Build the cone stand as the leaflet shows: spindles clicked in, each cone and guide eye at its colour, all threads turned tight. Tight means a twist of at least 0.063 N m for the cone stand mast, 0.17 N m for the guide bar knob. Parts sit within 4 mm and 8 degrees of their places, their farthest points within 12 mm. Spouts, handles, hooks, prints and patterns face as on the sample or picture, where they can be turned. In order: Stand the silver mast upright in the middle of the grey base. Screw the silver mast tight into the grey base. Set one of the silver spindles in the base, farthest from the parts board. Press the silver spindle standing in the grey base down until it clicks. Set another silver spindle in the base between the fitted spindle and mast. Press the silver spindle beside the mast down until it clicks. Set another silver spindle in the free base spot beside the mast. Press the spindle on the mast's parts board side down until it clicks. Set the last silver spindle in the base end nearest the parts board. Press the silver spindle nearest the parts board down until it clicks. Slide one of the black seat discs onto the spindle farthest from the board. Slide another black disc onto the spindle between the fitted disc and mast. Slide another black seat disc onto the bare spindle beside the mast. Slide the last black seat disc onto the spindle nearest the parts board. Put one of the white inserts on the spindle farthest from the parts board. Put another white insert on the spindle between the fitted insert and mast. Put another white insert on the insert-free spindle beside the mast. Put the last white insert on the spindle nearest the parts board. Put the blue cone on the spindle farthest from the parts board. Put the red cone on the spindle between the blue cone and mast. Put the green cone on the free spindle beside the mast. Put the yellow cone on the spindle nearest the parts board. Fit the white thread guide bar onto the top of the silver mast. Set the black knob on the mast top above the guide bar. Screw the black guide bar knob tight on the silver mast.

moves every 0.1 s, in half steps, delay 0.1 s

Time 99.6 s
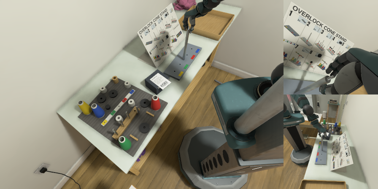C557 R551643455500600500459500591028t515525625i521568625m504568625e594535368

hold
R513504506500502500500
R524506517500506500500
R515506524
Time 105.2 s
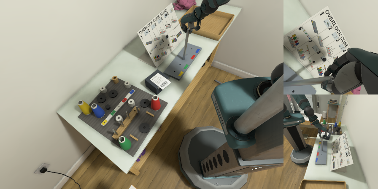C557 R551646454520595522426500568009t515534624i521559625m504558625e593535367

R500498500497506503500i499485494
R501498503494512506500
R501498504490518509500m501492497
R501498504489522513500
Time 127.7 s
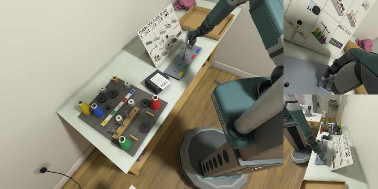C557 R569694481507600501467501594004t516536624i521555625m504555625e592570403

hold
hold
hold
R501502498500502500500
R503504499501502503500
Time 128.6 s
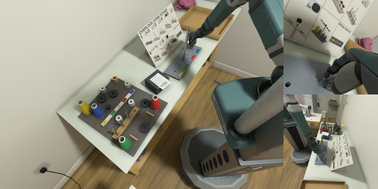C557 R569696481505600502469499595004t516536624i521555625m504555625e592572404

Rt500501500i500499500m500499500
Rt500499500i500501500m500501500
Rt500497500i500503500m500503500
Rt500495500i500505500m500505500
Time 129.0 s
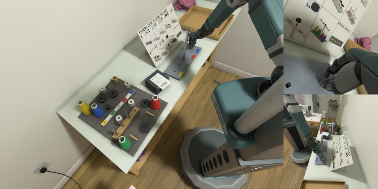C557 R569697481504600503470498595006t516535624i522555625m504555626e592572404

Rt500492500i500511500m500511500
Rt500496500i500508500m500508500
hold
hold
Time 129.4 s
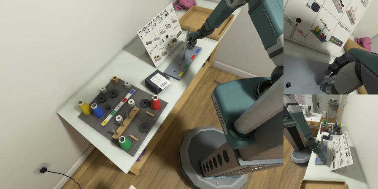C557 R569697481504600503470498595021t515528624i522564625m504565625e592572404

hold
hold
hold
R500496500
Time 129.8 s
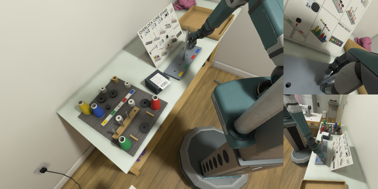C557 R569697481504600503470498595022t515528624i522565625m504566625e592572404

R500480500
R501462498
R501446498
R502436501
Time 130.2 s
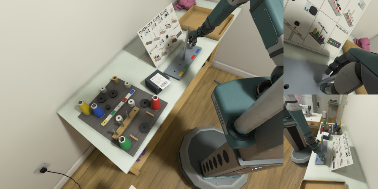C557 R569692481504600503470498595022t515528624i522565625m504566625e592569403

R501440503
R501454504500502500500
R500472513497504503500
R499486521496508505500
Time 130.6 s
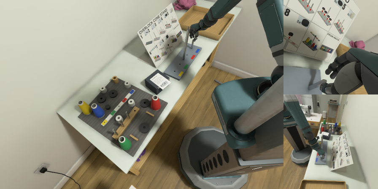C557 R570680482504600503470498595022t515528624i522565625m504566625e594561398

R499498523496508505500
R500506519497506503500
R501512511497504501500
R501514504
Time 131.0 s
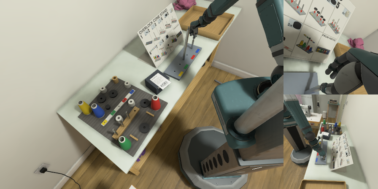C557 R569679486501600500475500597022t515528624i522565625m504566625e594563399

R501516498
R501516496
R501522496
R501528498500500500500
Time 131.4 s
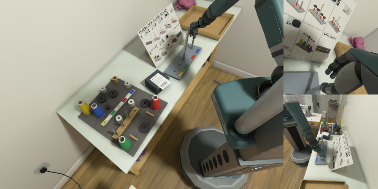C557 R569681486500600500476500597021t515529624i522565625m504566625e594564400

R501534498t500499501
R501540498
R501548498
R501554498
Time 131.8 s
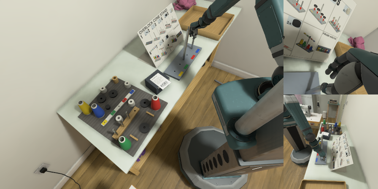C557 R569681486500600500476500597021t515529623i522565625m504566625e594565401

Rt500498502
R503556499t501498502
hold
Rt501498502
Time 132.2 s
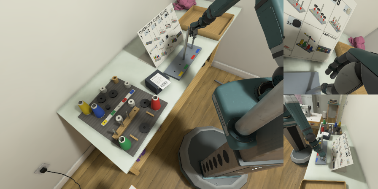C557 R569681486500600499476501597021t514529623i522565625m504566625e593566401

R503552497t501498503
R503534497
R501512498
R499476497t501496502
R494436494t501496501
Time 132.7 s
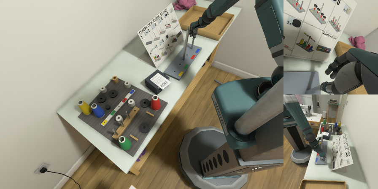C557 R569681486501600498476502597020t515530625i522565625m504566625e594565400

R483404488504496501500t500499499
R469402481502492501500t500501498
R451412477500490500500
R436422465500488500500
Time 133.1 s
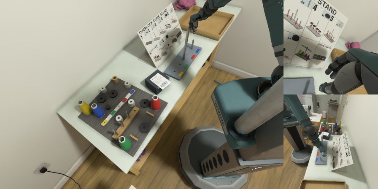C557 R565664483500600500474500596023t516527625i522565625m504566625e594554392

R424434457500484500500
R418448451500482500500
R413462447500482500500
R408470443498482499500
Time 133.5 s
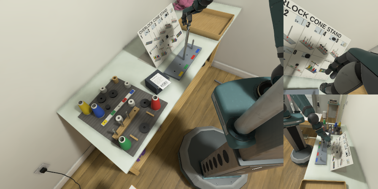C557 R550649475500600500463500593022t516528625i522565625m504566625e590545382

R407480438498482499500
R408486435500480500500
R409490433500480500500
R410496429499480502500
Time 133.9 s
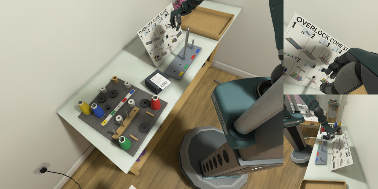C557 R531644462501600500450500586022t516528625i522565625m504566625e585542375

R413502428499480502500
R414504424500480500500
R417506423500480500500
R417508421500480500500
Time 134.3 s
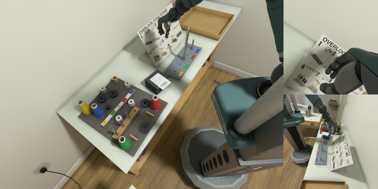C557 R513644447500600500437500578022t516528625i522565625m504566625e579541370

R420510420500480500500
R422512418500480500500
R425514415499480502500
R427514411499480502500
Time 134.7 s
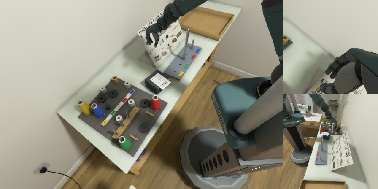C557 R496646430501600500426500567022t516528625i522565625m504566625e572542365

R429514410498480499500
R432514409498480499500
R434514408500480500500
R439514407499480502500
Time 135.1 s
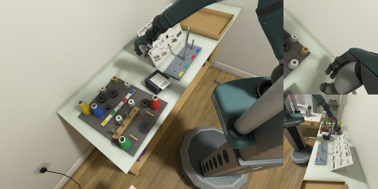C557 R481649411501600500416501555022t516528625i522565625m504566625e566544360

R442514404499480502500
R443514402500480500500
R445514401500480500500
R448514400499480502500
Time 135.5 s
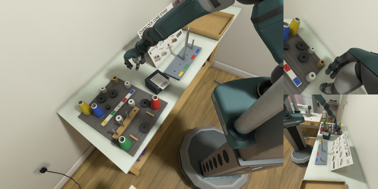C557 R468652391501600500409501541022t516528625i522565625m504566625e559546354

R450514398499480502500
R453514397500480500500
R455514396500482500500
R460514395498482499500
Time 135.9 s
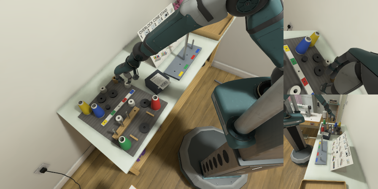C557 R457655370501600500404500527022t516528625i522565625m504566625e553549347

R462514394499482502500
R465514393499482502500
R467518393500482500500
R469522394500482500500
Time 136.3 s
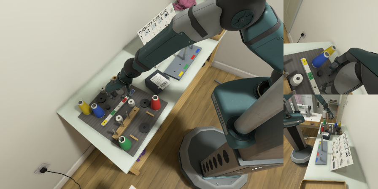C557 R449659348500600500401500513022t516528625i522565625m504566625e548553338

R472532395500482500500
R477540401500484500500
R483550420499488502500
R488556441499490502500
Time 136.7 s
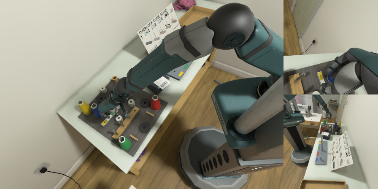C557 R443665326501600500400501500022t516528625i522565625m504566625e542560330

R493552464
R498540482
R500522494
hold
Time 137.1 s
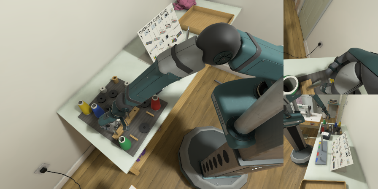C557 R441676318501600500400501495022t516528625i522565625m504566625e537567326

hold
hold
R500500500
R500502500
R500514500500498500500
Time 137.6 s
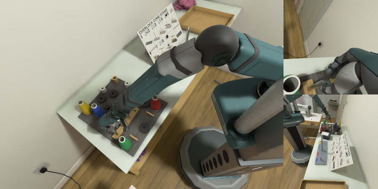C557 R441677317500600500400500495022t516528625i522565625m504566625e537568326

R500528500502498501500
R500540500
R500546500
R502550501
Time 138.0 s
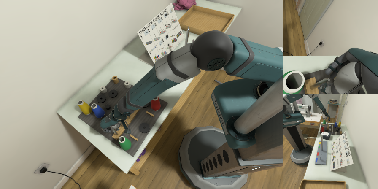C557 R441684317500600500400500494022t516528625i522565625m504566625e535571326

R502548501
R500542500
R500532500
R500516500
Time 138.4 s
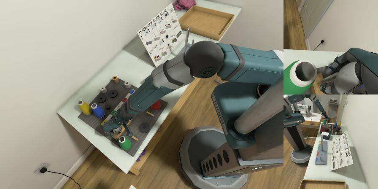C557 R441694318500600500400500494022t516528625i522565625m504566625e532578326

R502504501
hold
Rt499505500i500495500m500495500
hold
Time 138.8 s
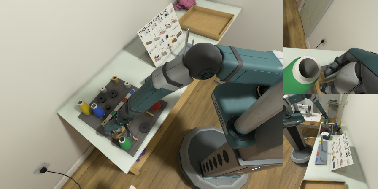C557 R441695318500600500400500495022t516528625i522565625m504566625e531579326

Rt500505500i500495500m500495500
Rt500505500i500495500m500494500
Rt500505500i500495500m500495500
Rt500505500i500495500m500494500
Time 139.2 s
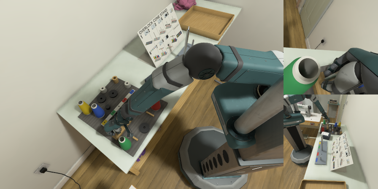C557 R441695318500600500400500495009t515534625i522559626m504558626e531579326

Rt500501500m500494500
Rt500502499i499498499m500499499
Rt501507498i499496499m500499499
Rt501509498i499497499
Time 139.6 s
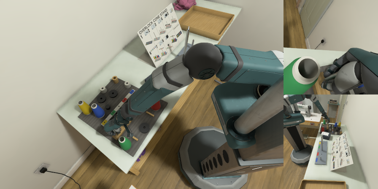C557 R441695318500600500400500495006t515535625i521556626m504555626e531579326

Ri500496499
Rt500507498m501498499
Ri500495498
hold
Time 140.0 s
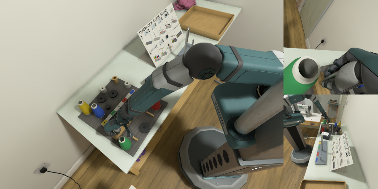C557 R441695318500600500400500495004t515537625i521557626m504556626e531579326

hold
R500480500
R502456501
R506434506m500497499
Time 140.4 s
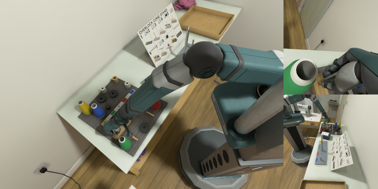C557 R441692318500600500400500495004t515536625i522556625m504556626e531578326

R512418515500502500500t501507498
R521410526500506500500
R533410541501508498500
R541418552501508498500
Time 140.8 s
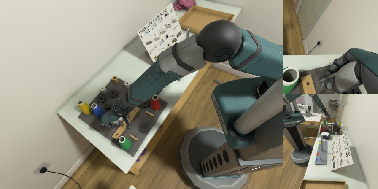C557 R444675322500600500400500497004t515536625i522556625m504556626e538565328

R548426559501510498500
R553434567500512500500
R556440572500514500500
R559446575501514498500
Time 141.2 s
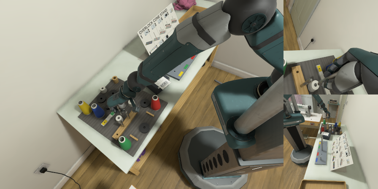C557 R453661333500600500400500504004t515536625i522556625m504556626e549550333

R560450578501516498500
R561456580501516498500
R563458583501518498500
R563462583501518498500
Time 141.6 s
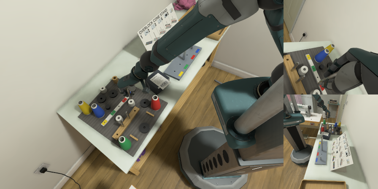C557 R468649351500600500401500517004t515536625i522556625m504556626e562540338

R564464583501518498500
R564464585500520500500
R564464585500520500500
R564464585501520498500
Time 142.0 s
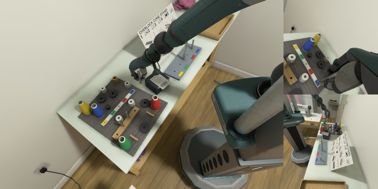C557 R481640368500600500405500531004t515536625i522556625m504556626e574533341

R566464586501520498500
R566466586501522498500
R566466586500522500500
R566466586500522500500
